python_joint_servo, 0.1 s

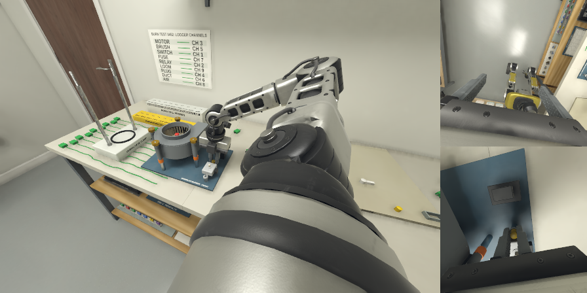R joints 51 102 -78 109 -92 59 93, 290 -502 49, 7 0 -100, -99 -9 -7, 14. L joints 155 41 -110 105 -38 102 -119, 300 164 443, 0 0 -100, 0 -100 0, 110. Torso joints 407. Base. Head -66 38. Camera 75 -79 493, 32 -72 -62, -91 -41 0
right.servo_j([0.890, 1.778, -1.363, 1.899, -1.607, 1.023, 1.632])
right.gripper.move(0.014)
left.servo_j([2.713, 0.711, -1.928, 1.836, -0.657, 1.787, -2.072])
left.gripper.move(0.110)
torso.move(0.407)
base.move(0.000, 0.000, 0.000)
head.move(-1.153, 0.662)

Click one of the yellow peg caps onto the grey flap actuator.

right.servo_j([0.890, 1.776, -1.360, 1.901, -1.608, 1.027, 1.636])
right.gripper.move(0.025)
left.servo_j([2.713, 0.712, -1.929, 1.839, -0.658, 1.785, -2.071])
head.move(-1.152, 0.662)
